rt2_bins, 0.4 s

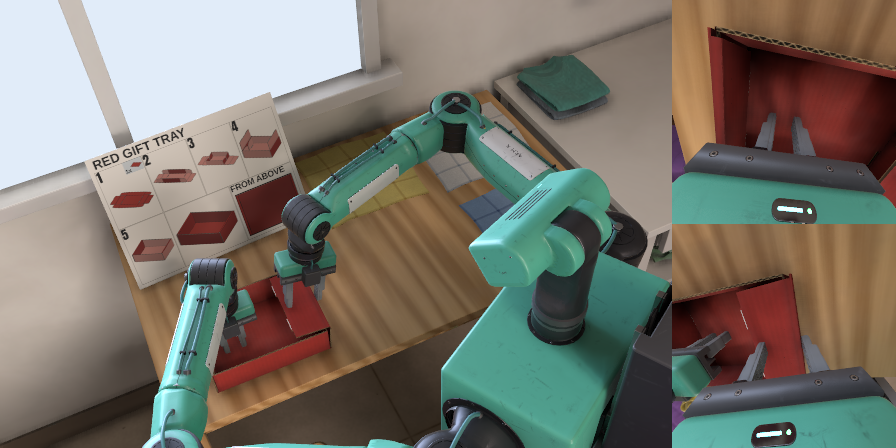R 553 20 835, 8 15 -99, -50 -85 -17, 51. L 632 157 775, 1 -1 -100, -49 -87 0, 24. Base. Camera -170 663 2040, 47 -50 -72, -79 -61 -9

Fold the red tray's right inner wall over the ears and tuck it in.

0 128 129 121 120 132 128 149 128 128 128 128 128 128 199 128 128 128
